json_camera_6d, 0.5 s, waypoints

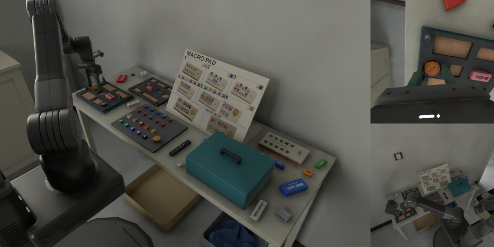R -479 -199 1421, 1 78 62, 90 27 -36, 48. Base. Camera 759, -1 -78 -62
{"arm": {"position": [-0.479, -0.199, 1.421], "rotation": [0.445, -0.560, 0.699, 0.895, 0.268, -0.355], "gripper": 0.048}, "base": [0.000, 0.000, 0.000]}

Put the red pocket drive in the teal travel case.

{"arm": {"position": [-0.469, -0.225, 1.413], "rotation": [0.425, -0.564, 0.708, 0.905, 0.255, -0.340], "gripper": 0.048}, "base": [0.000, 0.000, 0.000]}
